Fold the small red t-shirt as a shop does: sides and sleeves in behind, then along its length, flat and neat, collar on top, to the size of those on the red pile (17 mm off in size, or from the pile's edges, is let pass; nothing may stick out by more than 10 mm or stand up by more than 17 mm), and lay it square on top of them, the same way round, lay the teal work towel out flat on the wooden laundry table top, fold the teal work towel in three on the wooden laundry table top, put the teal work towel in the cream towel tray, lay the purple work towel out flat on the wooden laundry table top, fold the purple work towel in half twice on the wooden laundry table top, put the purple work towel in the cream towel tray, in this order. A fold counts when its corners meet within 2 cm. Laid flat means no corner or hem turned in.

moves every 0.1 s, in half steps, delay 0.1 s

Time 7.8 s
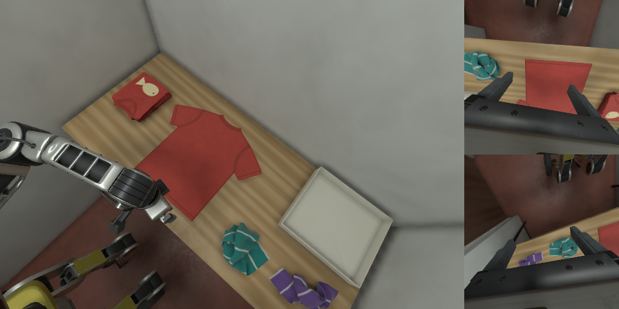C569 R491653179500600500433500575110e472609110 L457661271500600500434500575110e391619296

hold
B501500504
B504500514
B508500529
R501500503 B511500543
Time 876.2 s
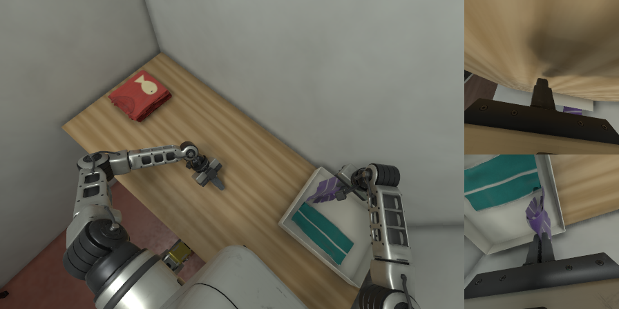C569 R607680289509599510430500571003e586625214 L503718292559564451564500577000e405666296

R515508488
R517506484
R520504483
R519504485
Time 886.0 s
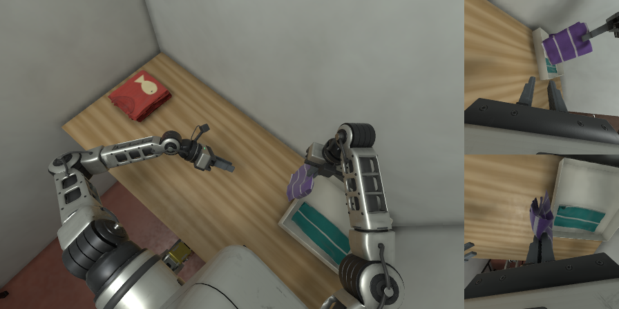C569 R570659293495599487594500465003e571614229 L510677303588542480520427434026e393658293

R490504506498528499500 L516490499518504491500
R490502506497530501500 L516490499518504491500
R488504505499530502500 L516490499518502491500
R489504503500528500500 L516490499518502491500
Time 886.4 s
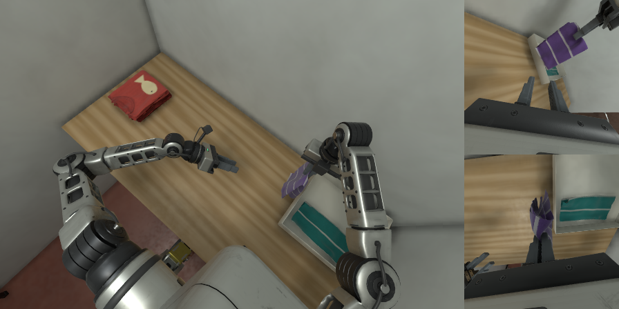C569 R568659295492599487583499445003e570614230 L514675303590539483513436424029e395660293

R491504504500528500500 L515490497519504490500
R491504504499528502500 L515490497520504492503
R488506505499530502500 L514492499520502492500
R491506504499530502500 L516490499518502491500
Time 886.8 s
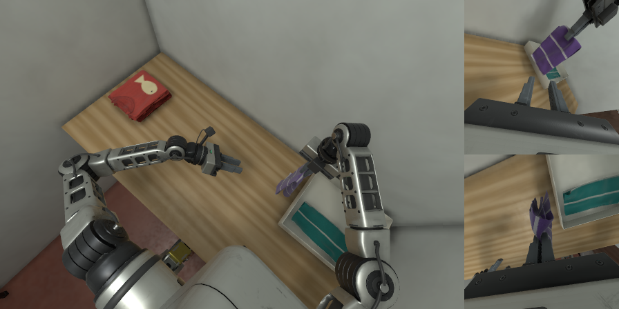C569 R566660296489599489570500428003e570615230 L517673302592536486508447415032e397662293

R491506504499528502500 L516490499518504491500
R491508504499528502500 L516490499518504491500
R491508504499528502500 L516490499518504491500
R491508504499530502500 L514490499518502491503
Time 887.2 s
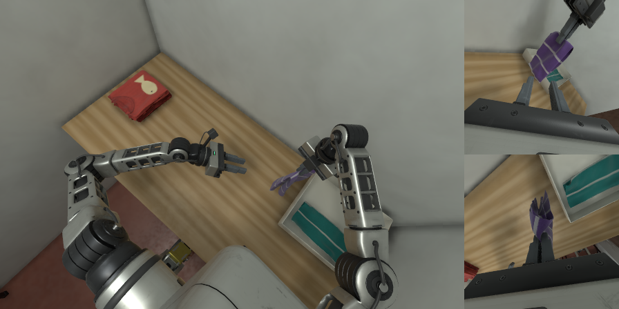C569 R564662297485598491552500415003e571616230 L521670302594531489502460409032e399664293

R491510504500530500500 L514490499520502492500
R492510503500528500500 L517490498520504492500
R494510503499528502500 L517490498519504490500
R494510503499530502500 L516492499518502491500
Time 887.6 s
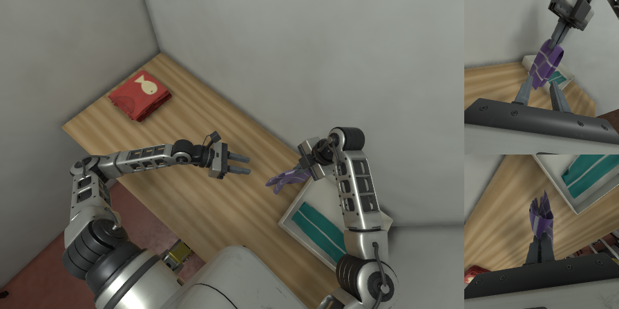C569 R562664298483598494532500405003e572617229 L524668302596527491498473404035e402667293

R494510503499530502500 L514492499518502491500
R494512503501528503500 L514488499518504491500
R494512503501528503500 L516490499518504491503
R494512503499528502500 L516490499518502491500
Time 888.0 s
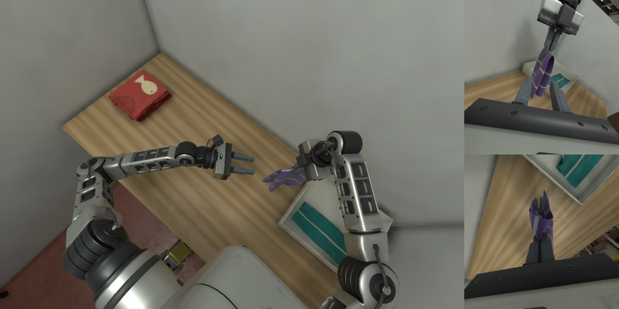C569 R560666298481598498511500401003e574619228 L528666301597522492494487401035e405669293

R494512503499528502500 L514492499518502491500
R496508500500518500500 L508494497512502495500
hold
R500498500
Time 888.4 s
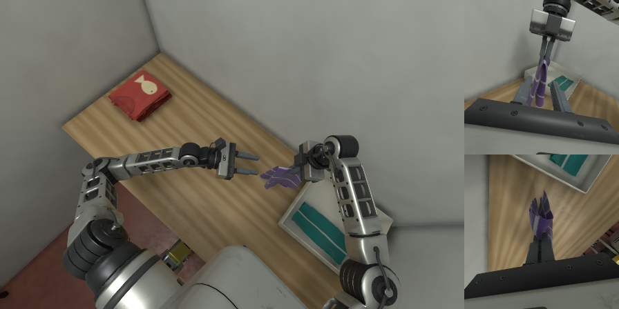C569 R559669299480598501492500400003e576620226 L531664301598517492492500400038e407671293

hold
hold
hold
hold
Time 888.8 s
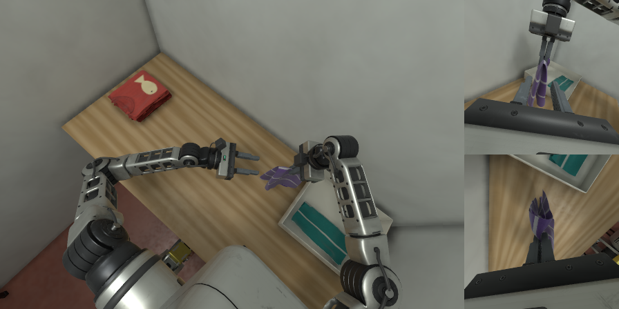C569 R559668299480598501492500400003e576620226 L531664301598517492492500400038e407671293

hold
hold
hold
hold
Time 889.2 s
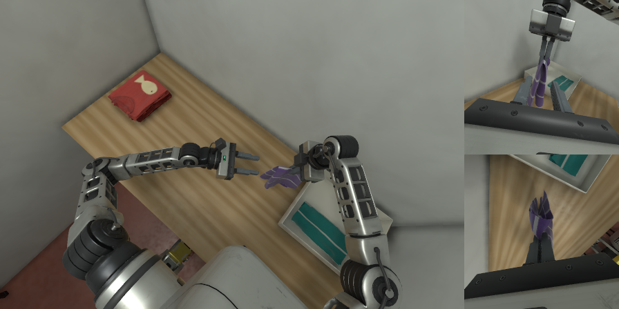C569 R559668299480598501492500400003e576620226 L530664301598517492492500400038e407671293

hold
hold
hold
hold
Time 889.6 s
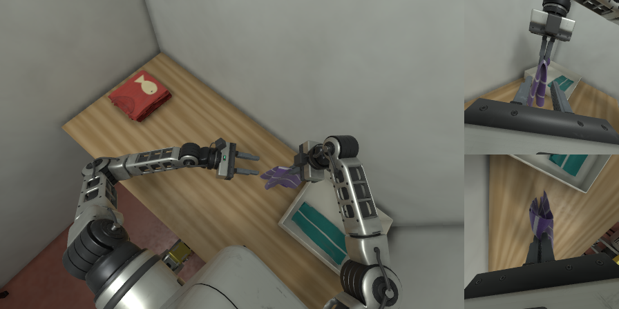C569 R559668299480598501492500400003e576620226 L530664301598517492492500400038e407671293

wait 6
L506500501
L512498499
L517498498
L520500497
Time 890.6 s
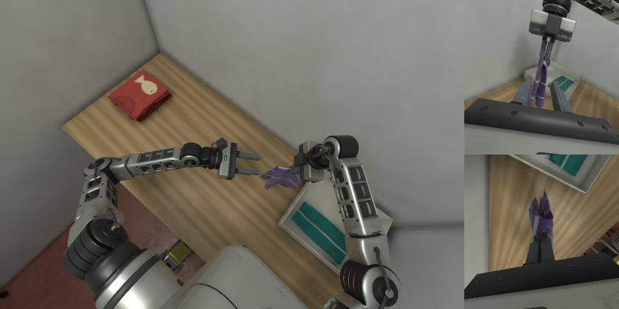C569 R559668299480598501492500400003e576620226 L532664301598517492492500400038e409671293

L523500499
L524498497
L527500496
L528500499
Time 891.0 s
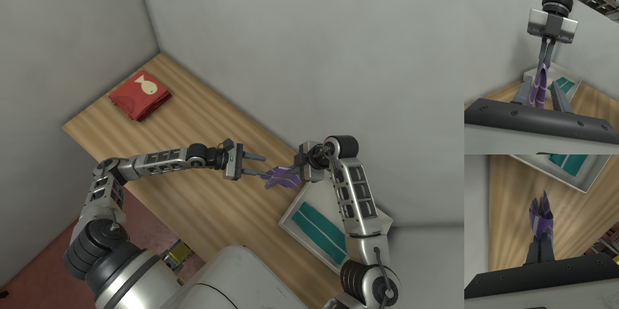C569 R559668299480598501492500400003e576620226 L537664300598517492492500400038e414674294

L528498499
L527498496
L527500496
L525498495
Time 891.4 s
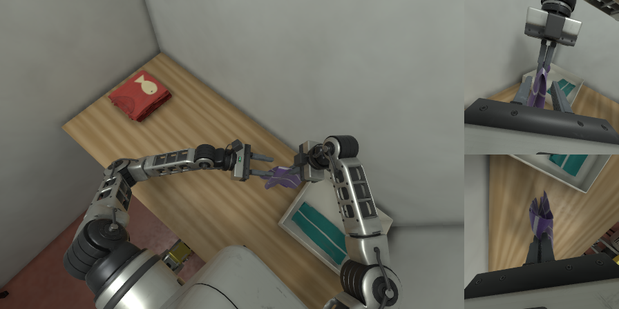C569 R559668299480598501492500400003e576620226 L543664300598517492492500400038e421676294

L522498498
L520500497500500500497
L517500498
L514498499
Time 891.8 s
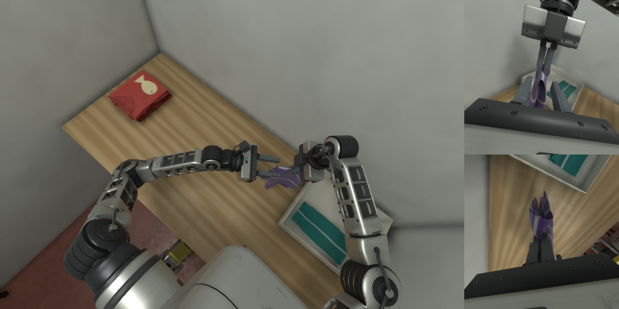C569 R559668299480598501492500400003e576620226 L548664299598517492492500400035e426678294

hold
L502500501
hold
L500500500500500500497
hold
